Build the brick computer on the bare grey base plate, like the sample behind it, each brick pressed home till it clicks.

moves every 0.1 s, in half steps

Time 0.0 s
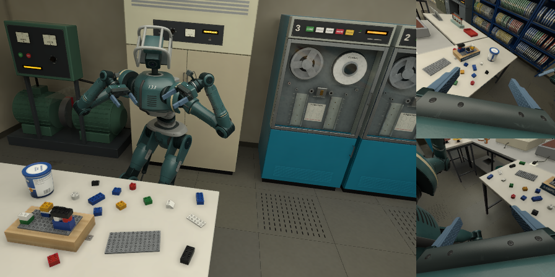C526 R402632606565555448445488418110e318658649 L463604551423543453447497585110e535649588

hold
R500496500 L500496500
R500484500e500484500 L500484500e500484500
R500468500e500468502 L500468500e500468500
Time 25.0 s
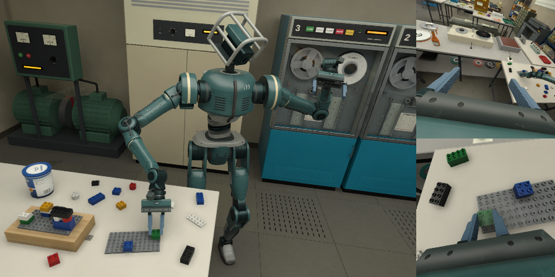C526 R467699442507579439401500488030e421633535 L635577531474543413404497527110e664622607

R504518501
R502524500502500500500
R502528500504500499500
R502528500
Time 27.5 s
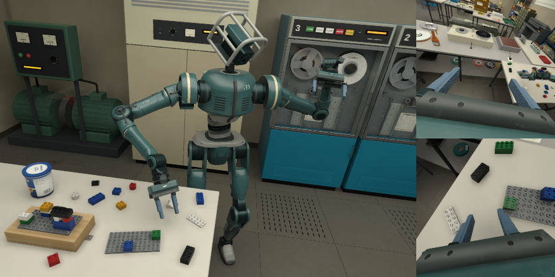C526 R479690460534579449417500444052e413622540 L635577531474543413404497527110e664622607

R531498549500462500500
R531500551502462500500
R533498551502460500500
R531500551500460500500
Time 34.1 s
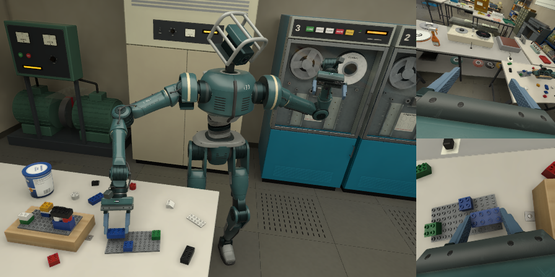C526 R431697438508580441401501488062e414621538 L635577531475543413404497527110e664622607

hold
hold
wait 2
R500508500
R502516500
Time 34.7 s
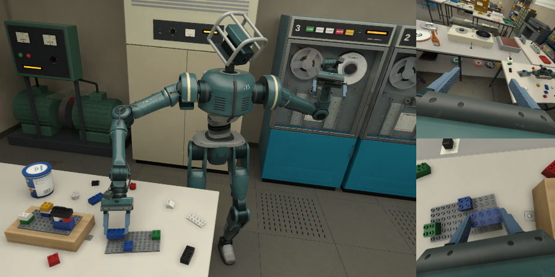C526 R431697438508580441401501488062e414621538 L635577531475543413404497527110e664622607

R502518502
R500514500
R500508500
hold
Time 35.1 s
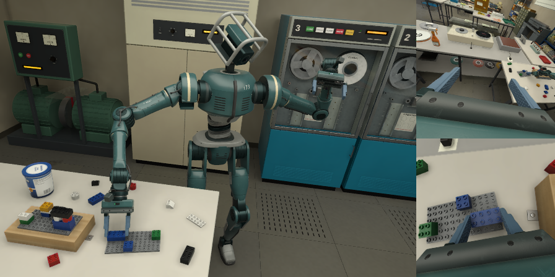C526 R432700438508580440401501488062e415622537 L635577531474543413404497527110e664622607

hold
hold
hold
R500518500502500500500
R500530500
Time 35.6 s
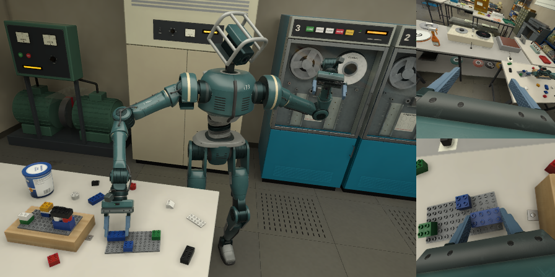C526 R432700438508580440401501488062e415623537 L635577531474543413404497527110e664622607

R500540498504498501500
R502542498
R500524500504500501500
R500510500500500500500
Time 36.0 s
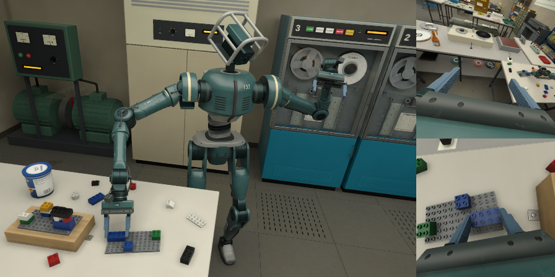C526 R432701438508580441401501488062e415623537 L636577532474542413404497527110e664622607

R500506500
hold
hold
R502504500
hold
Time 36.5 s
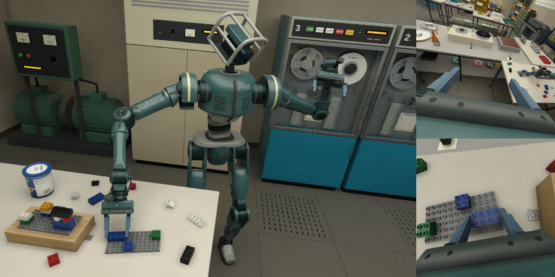C526 R432701438508580441401501488062e415623537 L635577531475543413404497527110e664622607

hold
R500504500500500500510
R500504500500500500509
R500502498
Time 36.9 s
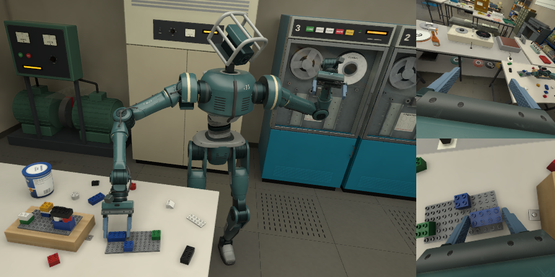C526 R432701438508580441401501488071e415623537 L635577531475543413404497527110e664622607

hold
R500496500
R499474506500504500500
R496450513500508500500
R492448524500520500500
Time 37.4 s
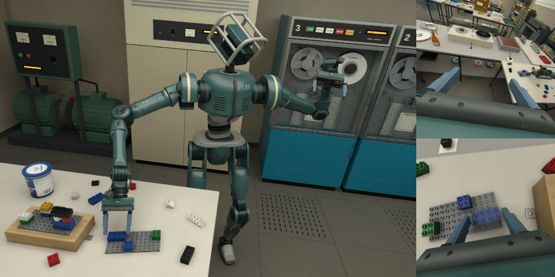C526 R431696440506580441400501490071e413620539 L635577531475543413404497527110e664622607

R489458530500530500500
R488470537500536500500
R487476541500538500500
R488480545500536500500
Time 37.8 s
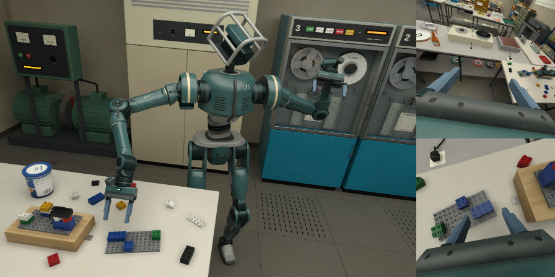C526 R429688447491580441401500515071e409615544 L635577531475543413404497527110e664622607

R486484547500536500500
R486488547500538500500
R486490549500538500500
R487492551500538498500
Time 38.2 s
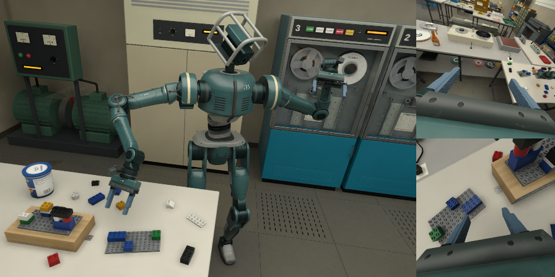C526 R426685457475580445409500541071e406611548 L635577531475543413404497527110e664622607

R485494551500536500500
R487496551500536500500
R487498551500538500500
R487498551500538500500
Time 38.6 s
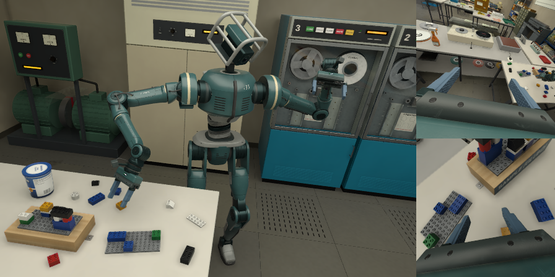C526 R423684468462580454423500564071e405609550 L635577531475543413404497527110e664622607

R487500553500536500500
R487502553500536500500
R487502553500538500500
R487502555500538500500
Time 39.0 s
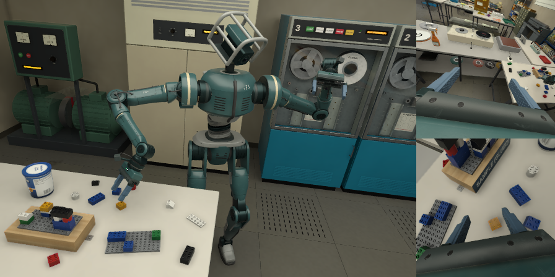C526 R420684480450580466444501583071e405607552 L635577531475543413404497527110e664622607

R487504553500536500500
R489504555502536500500
R489506553502536500500
R489506553500538500500
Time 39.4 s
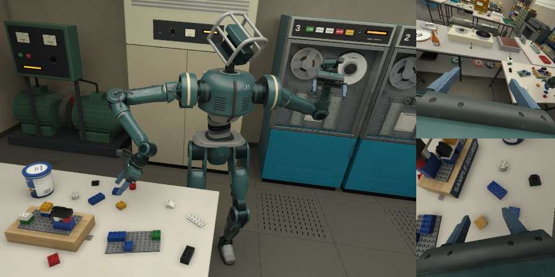C526 R417685491443580480468500595071e404606552 L635577531475543413404497527110e664622607

R489508555500538500500
R489510555500536500500
R491514552502536500500
R492524546502532500500
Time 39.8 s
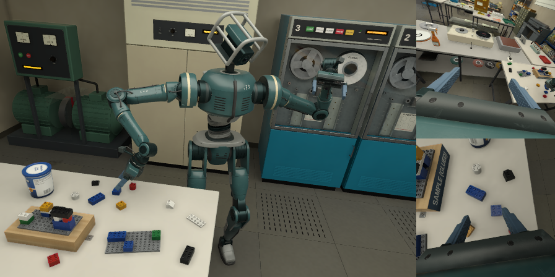C526 R415687503440580496494500600071e404606553 L635577531475543413404497527110e664622607

R494530536500524500500
R496520521500514502500
hold
hold
